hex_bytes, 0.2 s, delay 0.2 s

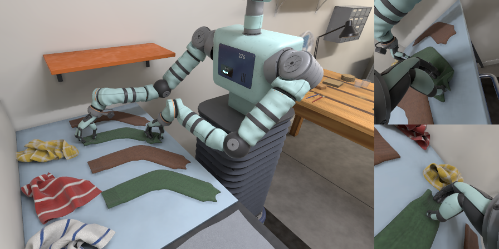R -416 600 808, 0 100 0, -82 0 -57, 30, tips 13 19 104, 17 61 105, 4 63 105. L -122 601 833, 0 100 0, 94 0 -35, 29, tips 13 -20 104, 18 -60 105, 4 -62 105. Base. Camera 1414, 2 53 85, 100 -3 0

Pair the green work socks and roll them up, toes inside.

80080080080080080076D8048107FF80080080080080F8058008008008008008007F37FD7F38018008128057F980F7F9800800800
